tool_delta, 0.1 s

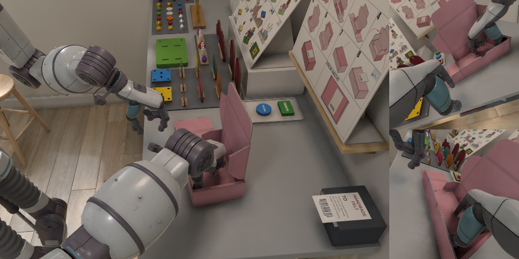R 20 751 627, 1 100 2, 53 -2 85, 40, tips 21 16 153, 22 99 155, 9 54 93. L -149 704 785, 0 100 0, -98 0 -21, 25, tips 21 -26 153, 22 -89 154, 9 -54 93. Base. Camera 775, -2 67 74, 100 2 0

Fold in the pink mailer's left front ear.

R501499518500500500499t500500500i500501500m500500500 L500502518500500500506t500505500i499495500m499500500 B500500500
